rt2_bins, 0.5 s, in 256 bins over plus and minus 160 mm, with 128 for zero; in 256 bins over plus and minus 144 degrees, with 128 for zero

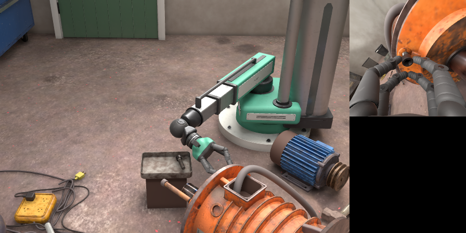R 245 745 281, -71 66 -25, 63 44 -64, 20, tips 20 -19 146, 18 17 146, -18 6 144, -18 -7 144. Camera 349 1907 1184, 6 -86 -51, -100 -6 -1

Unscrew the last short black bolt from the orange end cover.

0 128 128 128 128 128 128 191 127 122 128 128 133 128 128 139 130 128 117 130
